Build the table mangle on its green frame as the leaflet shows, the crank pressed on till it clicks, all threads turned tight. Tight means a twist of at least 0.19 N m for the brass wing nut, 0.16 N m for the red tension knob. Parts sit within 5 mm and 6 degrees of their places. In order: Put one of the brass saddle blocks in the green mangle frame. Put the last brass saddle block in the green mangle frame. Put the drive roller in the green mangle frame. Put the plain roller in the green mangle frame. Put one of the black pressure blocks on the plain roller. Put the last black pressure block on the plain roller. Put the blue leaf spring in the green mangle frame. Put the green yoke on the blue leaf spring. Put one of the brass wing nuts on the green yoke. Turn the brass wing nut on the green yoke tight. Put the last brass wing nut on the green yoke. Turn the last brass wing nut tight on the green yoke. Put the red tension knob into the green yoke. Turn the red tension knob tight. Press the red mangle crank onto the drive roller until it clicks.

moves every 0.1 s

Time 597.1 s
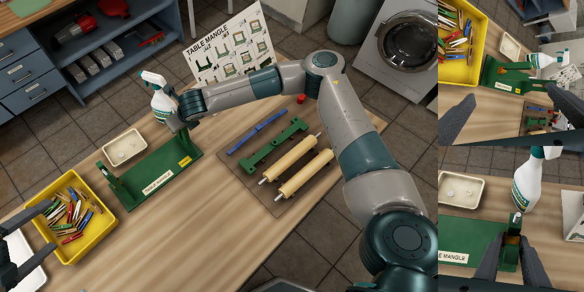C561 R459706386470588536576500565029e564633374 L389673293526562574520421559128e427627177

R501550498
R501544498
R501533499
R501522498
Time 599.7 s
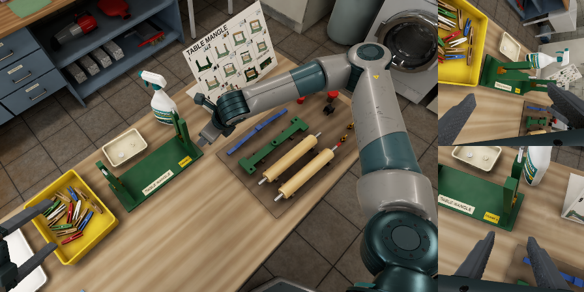C561 R486700371468592523557499582061e588628374 L389673293526562574520421558128e427627177

R557517485496476493500
R557517485497475493503
R557517486497475493500
R557517486497476492500
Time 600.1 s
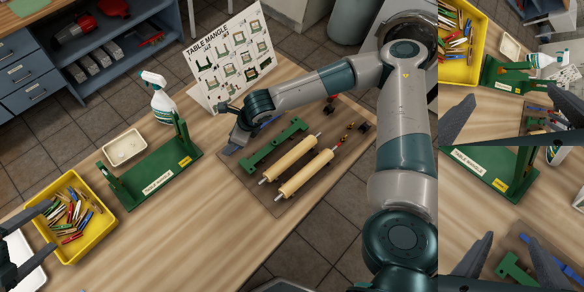C561 R504706366470595511532499595064e605623370 L389673293526562574520421558128e427628177

R557516487498476492500e537489487 Le502501505
R557517486498476492500
R557516487499476492500
R558517487499476492503
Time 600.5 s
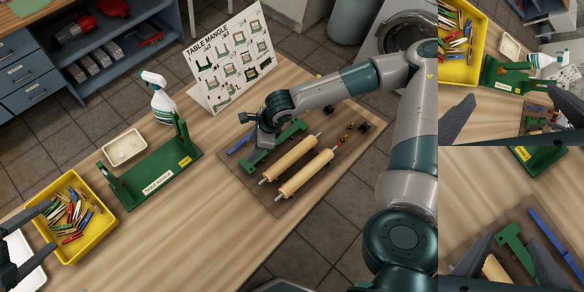C561 R522712362477597502505499600065e617619365 L389673293526562574520421559128e427627178

R559517487500476492500
R559516487500476492500
R559516488501476492500e523488486
R558516489502476492500e523489486
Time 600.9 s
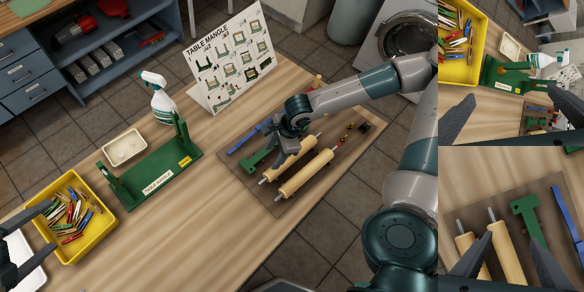C561 R541718358486599497478499598067e627614360 L389673293526562574520421558128e427627178

R558516489502476492500
R558516489502476493500
R559516489503476493500
R557516490504476493500
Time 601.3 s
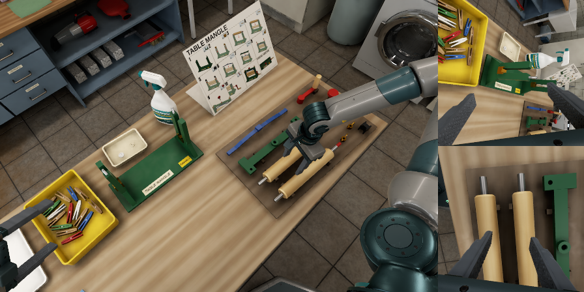C561 R560724355494600498452499588067e634609355 L389673293526562574520421559128e427628178

R551514490504479494500
R542511492503483495500e509492491
R527507494502489496500e505494496
Re502499499
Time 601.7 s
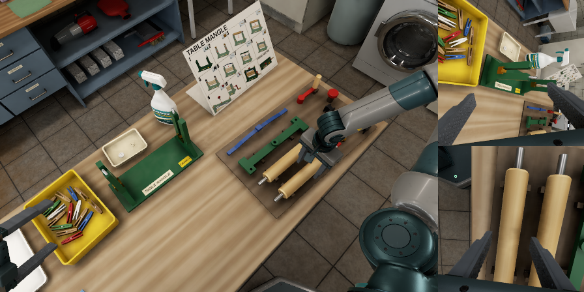C561 R573727353499600500437499578067e638605351 L389673293526562574520421558128e428628178

R505500498500498499500
R501499499
hold
hold
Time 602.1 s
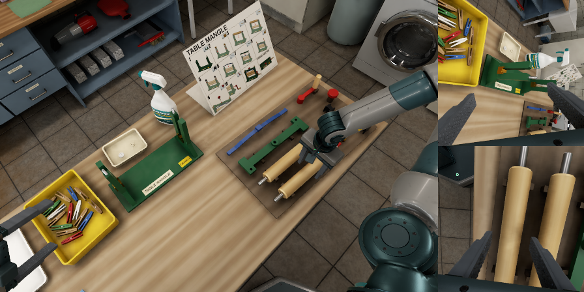C561 R573727353500600500436500577067e638604351 L389673293526562574520421559128e428628178

R501507499
R501515499
R500523499
R500526499
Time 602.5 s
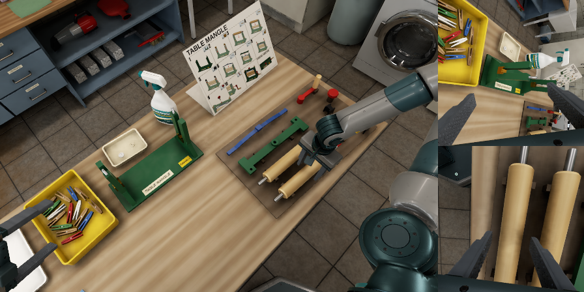C561 R573733353500600500436500577067e636606353 L389673293525562574520421559128e428628178

R500523499
R501518499
R501510498
hold
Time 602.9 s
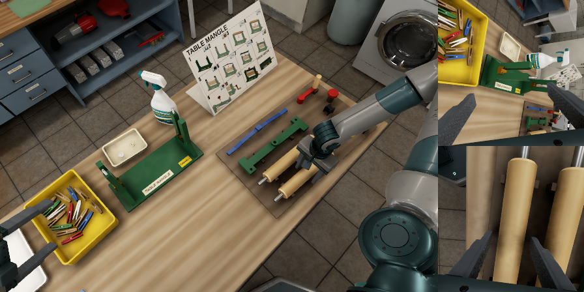C561 R573738353500600500436500577067e632609356 L389673293526562574520421559128e427628178

hold
hold
R501499499500500500460
R501499499500500500460
R501499499500500500460
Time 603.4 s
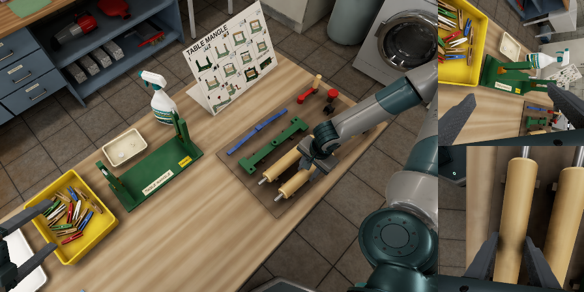C561 R573739353500600500436500577043e632610356 L389673293526562574520421559128e427628178

R501499499500500500490
R501499499500500500490
R501499499500500500490
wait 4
R500491499
R499483499
R493472500
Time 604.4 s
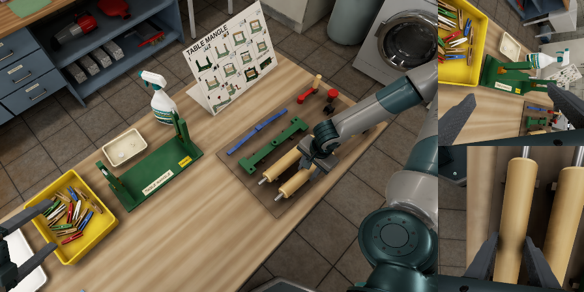C561 R573737353500600499436501577043e633609356 L389673293526562574520421559128e427628178

R485464501e507493494
R468461503e497501502
R453463505e485512511
R441466505e474520519
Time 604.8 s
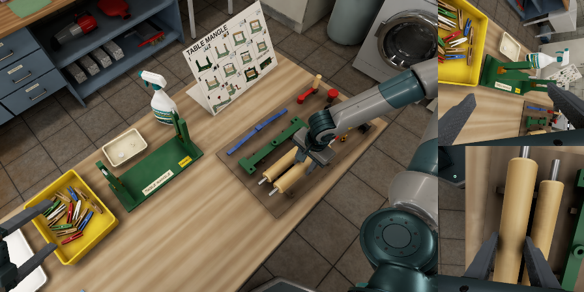C561 R565726354500600500437501577043e633608355 L389673293525562574520421558128e427627178

R437468504
R436468501
R437467498
R437467497501499501500
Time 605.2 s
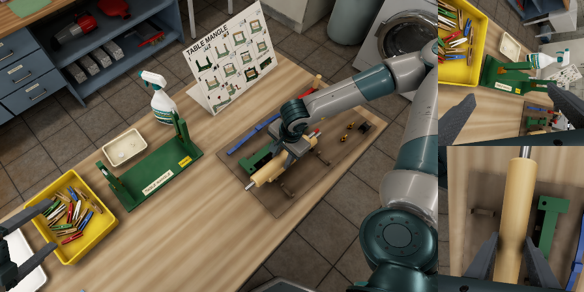C561 R544717356501600500437501577043e622615363 L389673293526562574520421559128e427628178

R436467498
R436467500
R436467502
R436468502
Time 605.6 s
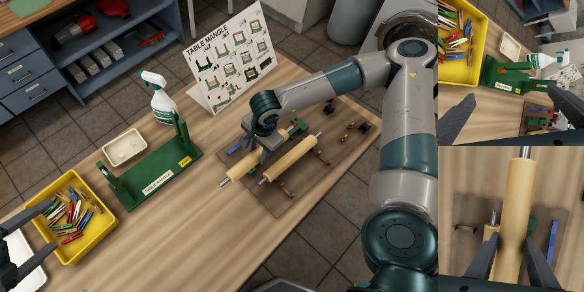C561 R524707356501600500436500577043e606622370 L389673293525562574520421559128e427628177

R437468501
R436468501500499501500e436512512
R437467501e435509508
R436466502e432506505
